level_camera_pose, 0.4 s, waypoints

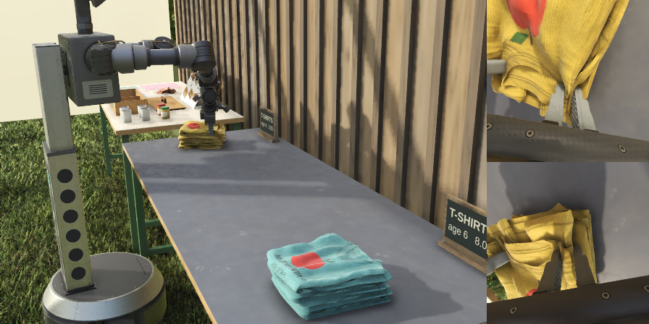R -172 592 2454, 0 94 33, 1 33 -94, 18. L -169 589 2586, 0 94 -33, 0 33 94, 12. Base. Camera 673, -1 29 96, 100 3 0
R457648863500594533501533406018 L458647896500594467500533594012 B500500500

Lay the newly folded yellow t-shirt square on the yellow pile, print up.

R457647861500595532501532405039 L458647899500595468500532595039 B500500501
